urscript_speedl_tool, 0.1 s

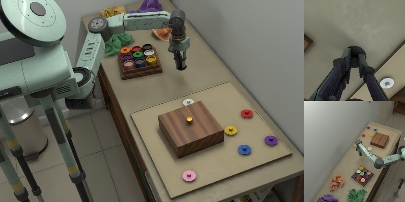R 8 1178 1618, 0 100 0, 82 0 -58, 14. Base. Camera 1290, -8 65 75, 99 12 0

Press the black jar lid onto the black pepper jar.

speedl(in_tool([0.077, -0.219, -0.038, 0.00, 0.00, 0.00]), a=5)
rq_move(254)
set_base([0.000, 0.000, 0.00])
